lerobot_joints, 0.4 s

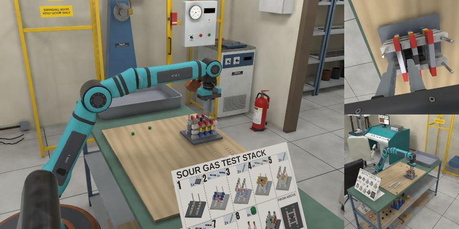R joints -46 24 63 0 93 -93, 642 596 151, 0 0 -100, -66 -75 0, 21. Base. Camera 1065 -829 758, -37 84 -39, 92 40 1
{"j1.pos": -45.7, "j2.pos": 24.0, "j3.pos": 62.8, "j4.pos": -0.1, "j5.pos": 92.9, "j6.pos": -92.8, "grip.pos": 19, "forward.pos": 0.0, "left.pos": 0.0, "turn_left.pos": 0.0}

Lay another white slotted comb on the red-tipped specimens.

{"j1.pos": -39.5, "j2.pos": 22.6, "j3.pos": 63.9, "j4.pos": -0.2, "j5.pos": 93.2, "j6.pos": -98.9, "grip.pos": 35, "forward.pos": 0.2, "left.pos": -0.1, "turn_left.pos": 0.0}
